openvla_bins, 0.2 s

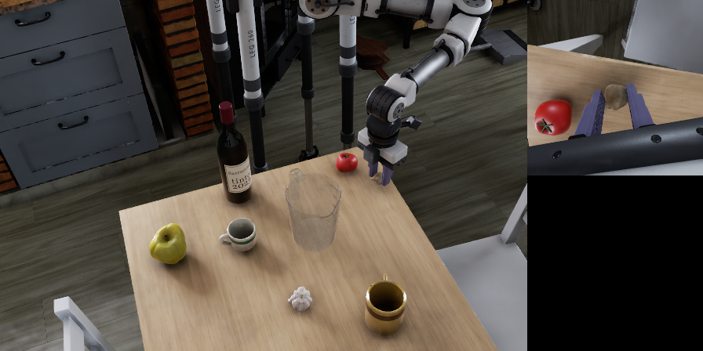R 277 1 1496, 8 69 72, 64 52 -57, 30. Camera 1134, -7 -69 -72

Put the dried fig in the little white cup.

117 112 105 128 128 128 66
